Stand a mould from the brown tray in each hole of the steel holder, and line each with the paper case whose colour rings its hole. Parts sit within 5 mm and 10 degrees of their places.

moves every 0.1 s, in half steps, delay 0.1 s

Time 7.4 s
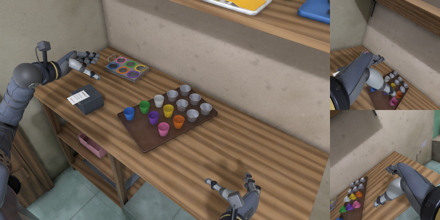C546 R550648328481543588598510516096t515488623i521606624m504606625r487607622l472604602e531672216 L447623422588543521520506402096t515512623i521394624m504394625r487393622l472396602e361669391

hold
R507500492500502500500 L510508491499502502500
R517502479497504501500 L526518478500504506500
R525504469497504501500 L542530462500508511500
R528504466497504501500 L559542447499512515500
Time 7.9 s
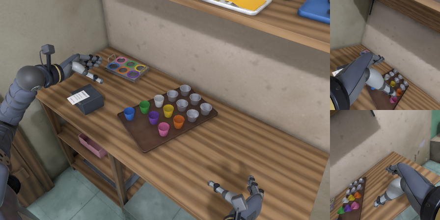C546 R553648324482544588598511514096t515488623i521606624m504606625r487607622l472604602e531671212 L452627418587547518517507402096t515512623i521394624m504394625r487393622l472396602e361667393

R528504466497506501500 L568548438497514518500
R527502468499506502500 L571552437497514518500
R527504468497506501500 L572554440497514518500
R528506466497506501500 L574554436497514518500
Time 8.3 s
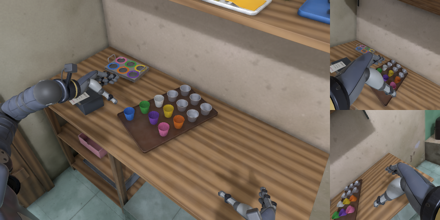C546 R560649316486546588599512510096t515488623i521606624m504606625r487607622l472604602e529668205 L467639404581558509506506400096t515512623i521394624m504394625r487393622l472396602e370661399

R530504466497506501500 L576554435497516518500
R528504466497506501500 L576554435499516521500
R524502471497504501500 L574554436499514521500
R517502477499504502500 L572554435497514518500
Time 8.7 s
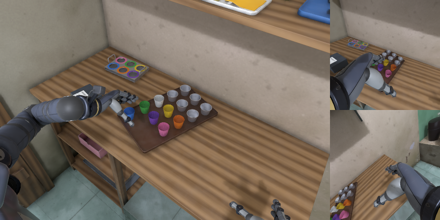C546 R566650309489547588599513505096t515488623i521606624m504606625r487607622l472604602e528665198 L483651389572569499494505400096t515512623i521394624m504394625r487393622l472396602e393667400

R511502487 L572554435497514518500
R504500495 L574554436497514518500e587516480
L567550442498514516500
L558542449499512515500
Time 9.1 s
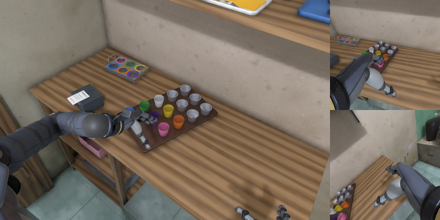C546 R567650308490547588599514504096t515488623i521606624m504606625r487607622l472604602e527664196 L499663375561578491483502401096t515512623i521394624m504394625r487393622l472396602e412672395

L543532461498510510500
L529520475500506506500
L516512487499502504500
hold
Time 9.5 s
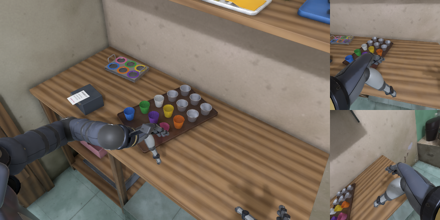C546 R567650308490547588599514504096t515488623i521606624m504606625r487607622l472604602e527664196 L506668369556582488479500402096t515512623i521394624m504394625r487393622l472396602e420673392

hold
hold
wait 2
B500500505
B500500514
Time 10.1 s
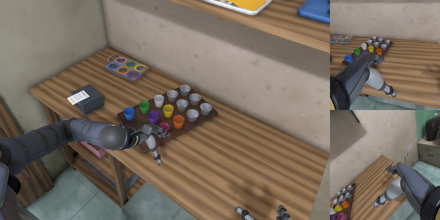C546 R567650309489547588599514505096t515488623i521606624m504606625r487607622l472604602e527664197 L505668370556582488480500402096t515512623i521394624m504394625r487393622l472396602e420673392

B500500524
R499500504 B500500532
L497500503 B500500540
B500500548
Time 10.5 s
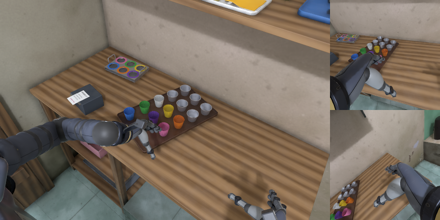C546 R563650322481547586598514514096t515488623i521606624m504606625r487607622l472604602e534664208 L496668377557582493488500401096t515512623i521394624m504394625r487393622l472396602e408673392

B500500556
R497500501 B500500562
B500500567
B500500571
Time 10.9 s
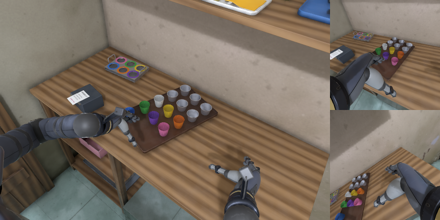C546 R551650349466547581594514532096t515488623i521606624m504606625r487607622l472604602e543664231 L474668391557582504507500400096t515512623i521394624m504394625r487393622l472396602e386673389

R499498502 L498500499 B500500575
B500500579
B500500581
B500500581
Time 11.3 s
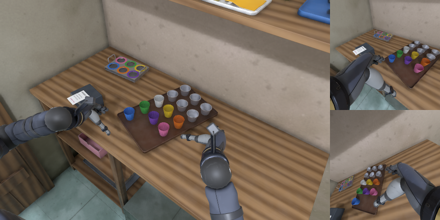C546 R528650379447547571584514553096t515488623i521606624m504606625r487607622l472604602e549664263 L444668401555582517530500405096t515512623i521394624m504394625r487393622l472396602e359673378

R498500499 L498500499 B500500581
B500500580
B500500578
B500500574
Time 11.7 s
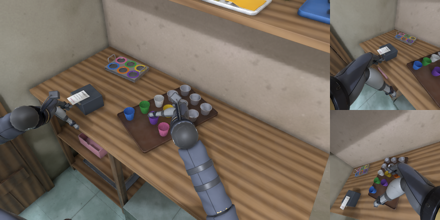C546 R498650403432547556568514572096t515488623i521606624m504606625r487607622l472604602e547665296 L412669405549582530552500415096t515512623i521394624m504394625r487393622l472396602e334673362

B500500570
B500500564
B500500558
R503498499 B500500552
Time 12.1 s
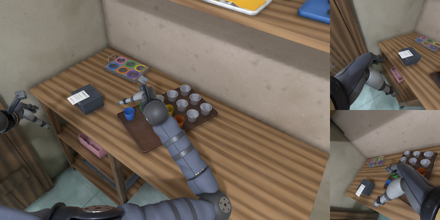C546 R470650417422547542553514584096t515488623i521606624m504606625r487607622l472604602e539665321 L385669401542582539568500427096t515512623i521394624m504394625r487393622l472396602e317673344

L502500501 B500500545
R503500499 B500500536
B500500528
R503500499 L503498499 B500500519
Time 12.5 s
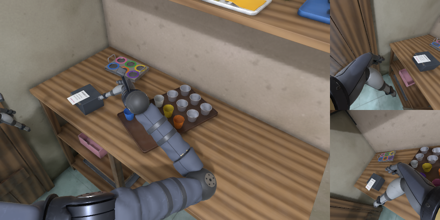C546 R453650423418547532543514589096t515488623i521606624m504606625r487607622l472604602e533664335 L370669397537582544576500435096t515512623i521394624m504394625r487393622l472396602e310673332

B500500510
R503500499 L504500501 B503500502
B511500500
L501500503 B523500499
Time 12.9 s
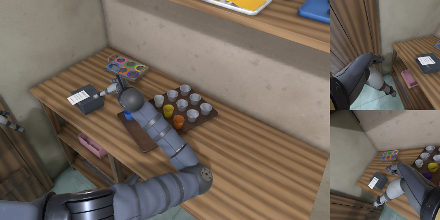C546 R451650424417547531541513590096t515488623i521606624m504606625r487607622l472604602e531664339 L368668397536582545577500437096t515512623i521394624m504394625r487393622l472396602e309673332

B534500499
B545500499
B553500500
B559500500
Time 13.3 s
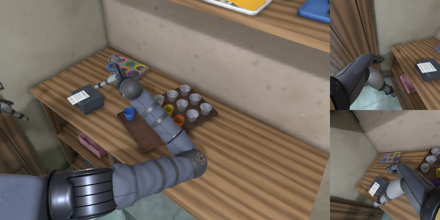C546 R447650443417547531541514590096t515488623i521606624m504606625r487607622l472604602e528664357 L365668416536582544577500437096t515512623i521394624m504394625r487393622l472396602e305673351

B562500500
B564500499
B564500499
B560500500
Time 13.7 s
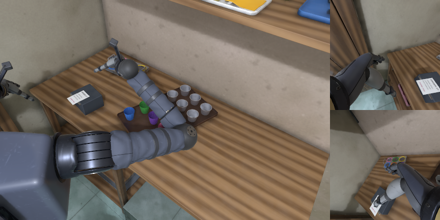C546 R442650471417547531541514590096t515488623i521606624m504606625r487607622l472604602e523664384 L360668444537582544577500436096t515512623i521394624m504394625r487393622l472396602e301673378

B554500500
B547500500
B538500500
B527500500
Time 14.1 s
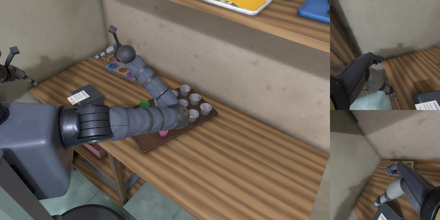C546 R439651492417547531541514590096t515488623i521606624m504606625r487607622l472604602e519664405 L356669465537582544577500436096t515512623i521394624m504394625r487393622l472396602e297673399

B514500500
B504500498
B500500492
R502496494 B499500483
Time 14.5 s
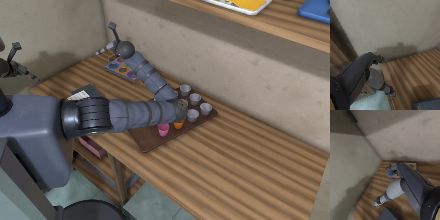C546 R439650494417547532542514590096t515488623i521606624m504606625r487607622l472604602e519664407 L356668468537582544577500436096t515512623i521394624m504394625r487393622l472396602e297673404

B500500474
R503502503 B500500466
L504500501500502500500 B500500457
R503500497 B500500450
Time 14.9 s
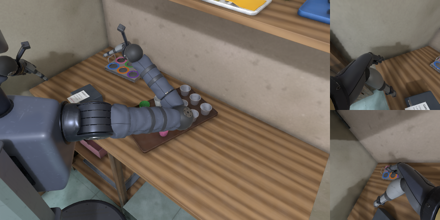C546 R455650490421547540551514585096t515488623i521606624m504606625r487607622l472604602e525664395 L370669473542582540569500428096t515512623i521394624m504394625r487393622l472396602e303673414

B500500443
B500500437
B500500431
R501498498 L502500501 B500500427
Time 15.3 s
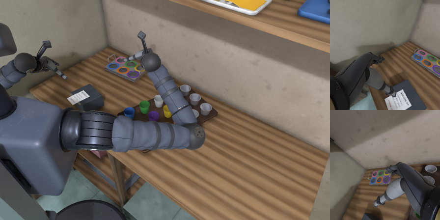C546 R482650477430547554566514574096t515488623i521606624m504606625r487607622l472604602e533664370 L395668476548582531554500416096t515512623i521394624m504394625r487393622l472396602e318673431

B500500424
B500500421
B500500419
R500500500 B500500419
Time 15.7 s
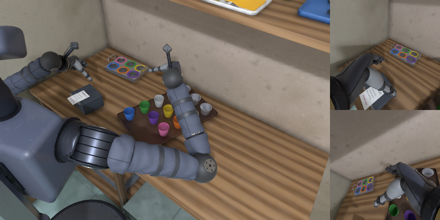C546 R512650454445547569582514556096t515488623i521606624m504606625r487607622l472604602e536664338 L427668474554582519533500406096t515512623i521394624m504394625r487393622l472396602e342673448

B500500419
B500500421
B500500423
B500500427
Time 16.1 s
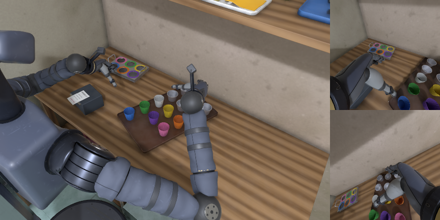C546 R536650424463547580593514535096t515488623i521606624m504606625r487607622l472604602e531664306 L458668464557582505509500400096t515512623i521394624m504394625r487393622l472396602e369673459

B500500432
B500500437
B500500443
L497500501 B500500450
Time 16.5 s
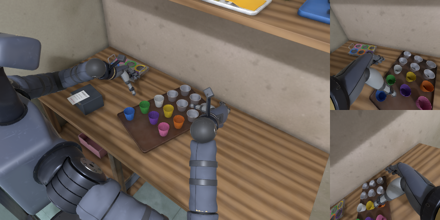C546 R549650396479547586598514516096t515488623i521606624m504606625r487607622l472604602e522664281 L481668450557582494490500401096t515512623i521394624m504394625r487393622l472396602e393673463

R499500502 B500500459
R499500504 B500500467
B500500475
L497500501 B500500483
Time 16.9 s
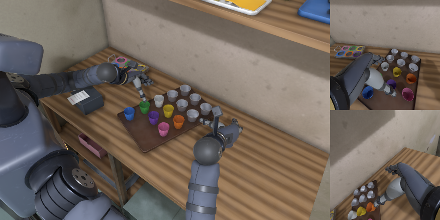C546 R554650381489547588599514506096t515488623i521606624m504606625r487607622l472604602e515664269 L492668441556582488479500402096t515512623i521394624m504394625r487393622l472396602e406673464

R499500504 L497500501 B500500492
hold
hold
L499500502
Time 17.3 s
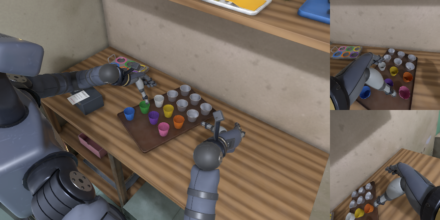C546 R554650379490547588599514504096t515488623i521606624m504606625r487607622l472604602e514664268 L493668440556582487478500403096t515512623i521394624m504394625r487393622l472396602e407673463

hold
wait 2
Li499500500m500504500
Li498500500m500524497r500516501l500505502
Li496500500m501550480r500543492l502529507
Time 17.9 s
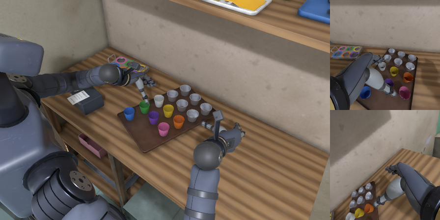C546 R554650379490547588599514504096t515488623i521606624m504606625r487607622l472604602e514664268 L493668440556582487478500403096t515512623i521394624m504397625r487394622l472396602e407673464

Li495500500m502555456r502562465l506558491
Lm502534457r503548448l507558463
Lm501513473l505533455
Ll501507467
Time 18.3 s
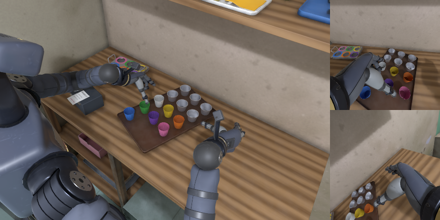C546 R554650379490547588599514504096t515488623i521606624m504606625r487607622l472604602e514664268 L493668440556582487478500403072t515512623i516396624m506455582r490460580l479460582e407673464

Lm500501495l500500489
Lt500498501i500502501r500499495l500500495
L514504508t500490501i500511501
L533510519500498500500t500488501i500512501
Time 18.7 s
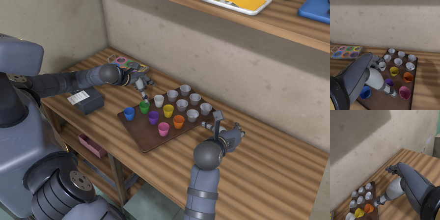C546 R554650379490547588599514504096t515488623i521606624m504606625r487607622l472604602e514664268 L493668441556582487478500403069t515511623i515398625m506456575r490460568l479461561e407674463

L554516533501496498500t500487501i500505500
L571520544499496497500i500503500
L580524550499494497500t500501500i500504500m500500499e527494491
L583526551501494496500t500509498i500501500e534490489
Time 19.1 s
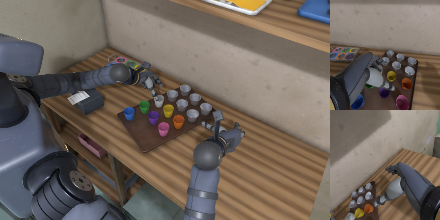C546 R554650379490547588599514504096t515488623i521606624m504606625r487607622l472604602e514664268 L506672448557581488480499402049t515496626i515408626m506456575r490460566l478461560e412673462

L583528553501494496500t500501499i500501500e537492486
L583530553499494497500t500499499e541492481
L583530551500494496500t500497500e545490478
L581532550501494496500t500498500e547488477
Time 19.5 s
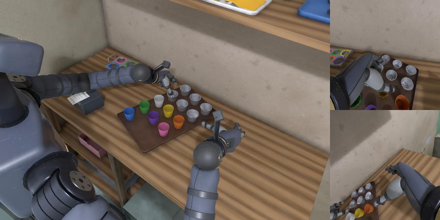C546 R554650379490547588599514504096t515488623i521606624m504606625r487607622l472604602e514664268 L525679460558581490484499401052t515500625i515410626m506456574r490460566l478461560e421671458

L576532548501494496500t500488501i500511500m500500499r500500499l501499499e548486475
L570532541t500499500i499500500m500500501r499500500l501500500
L557530535501496498500t500495500i500504500m500501500r499500500
L546528530501494498500t500503499i500494499m500500501r500500501
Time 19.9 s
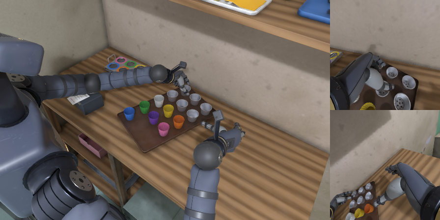C546 R554650379490547588599514504096t515488623i521606624m504606625r487607622l472604602e514664268 L541686469560580492487500401044t515494625i515414626m506456574r490460566l479461559e431668452

L538524523
L530522518i500496500
L519516512501498498500
L510510508
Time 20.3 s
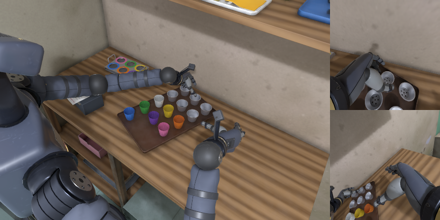C546 R554650379490547588599514504096t515488623i521606624m504606625r487607622l472604602e514664268 L548692474560579494490500401048t515496624i515410625m506456574r490460566l479461560e437666448

L505506504
hold
hold
L499522497
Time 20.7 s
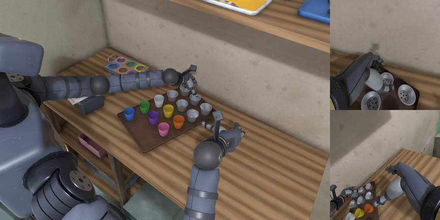C546 R554650379490547588599514504096t515488623i521606624m504606625r487607622l472604602e514664268 L550693475561579494490500400048t515496624i515410626m506456574r490460566l479461560e437666447

L499546497499498497500
L498554499
L500546500t500495500i500503500
L500534500t500494500i500504500
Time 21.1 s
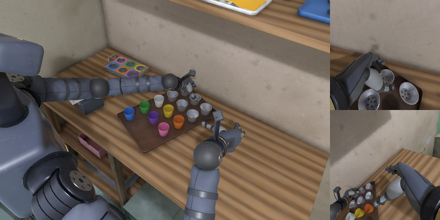C546 R554650379490547588599514504096t515488623i521606624m504606625r487607622l472604602e514664268 L549702475562578494491500400048t515496624i515410626m506456574r490460566l479461560e437670445

L500520500
L498510499t500497500i500504500
Li500501500r500500499
L500500500t500498500i500501500m500500498r500500498l500499499
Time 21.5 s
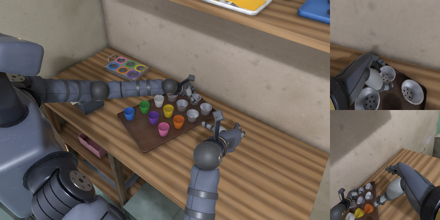C546 R554650379490547588599514504096t515488623i521606624m504606625r487607622l472604602e514664268 L549706475562578494491500400040t515490624i515415626m506456574r490460566l479461560e437671444

Lt500496500i500504500m500501500r500500499l500499500
Lm500500501r500500501
Lt500496500i500504500m500500501r500500501
Lt500501500i500500499l500501500
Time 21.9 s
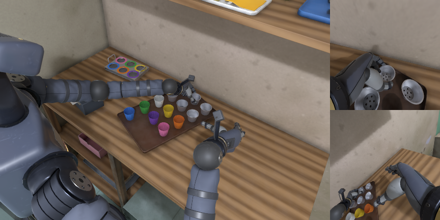C546 R554650379490547588599514504096t515488623i521606624m504606625r487607622l472604602e514664268 L550706475562578494491500400035t515487624i515418626m506457575r490460566l479460560e437671444

Lt500499500i500501500m500500499r500500499l500500499
Lt500498500i500502500m500500498r500500498l500500498
Lt500498500
Lt500498500m500500498
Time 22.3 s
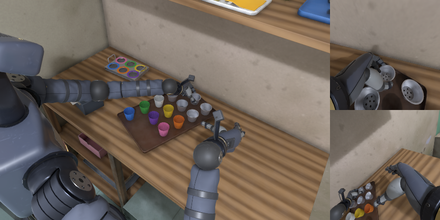C546 R554650379490547588599514504096t515488623i521606624m504606625r487607622l472604602e514664268 L550706475562578494491500400034t515487624i515419625m506456573r490460564l478461558e437671444

Li500502500r500500499
L500496500e500494506
L497476501t500498500
L493454506
L474438522i500502500
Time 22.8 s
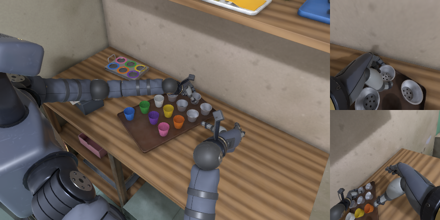C546 R554650379490547588599514504096t515488623i521606624m504606625r487607622l472604602e514664268 L549702475562578494491500400034t515487624i515419625m506456572r490460564l478461558e436669446

L454434542500498500500t500498500
L437446559500496500500
L427464569499496502500i500502500e440496552
L421478573499496502500e431496553
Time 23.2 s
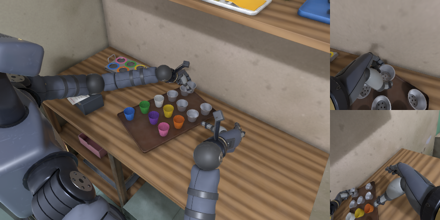C546 R554650379490547588599514504096t515488623i521606624m504606625r487607622l472604602e514664268 L538690485562578496493500400033t515486624i515419625m506456572r490460564l478461558e426668457

L421484573500496500500e429500546
L418490574500496500500t500497500e428502539
L418494574500496500500e430500533
L418498574500496500500i500502500e431498529
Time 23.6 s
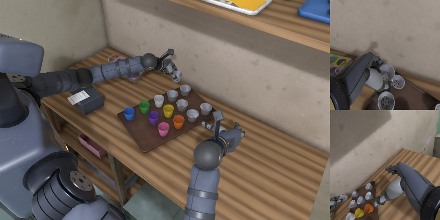C546 R554650379490547588599514504096t515488623i521606624m504606625r487607622l472604602e514664268 L521687501562579498496500400032t515485624i515420626m506456572r490460564l478461558e410668466

L420500575500496500500i500502500e432496526
L420498575500496500500e433492524
L418502574500496500500t500498500i500502500e435490520
L418502574500496500500
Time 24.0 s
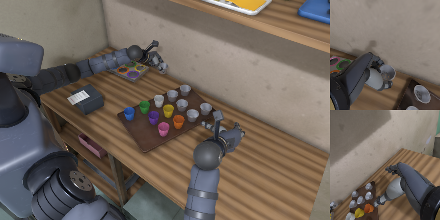C546 R554650379490547588599514504096t515488623i521606624m504606625r487607622l472604602e514664268 L503687518562579500499500400031t515485625i515421626m506456572r490460564l478461558e395666471

L418504574500496500500
L420506575500496500500
L422510571500496500500
L432514562500496500500
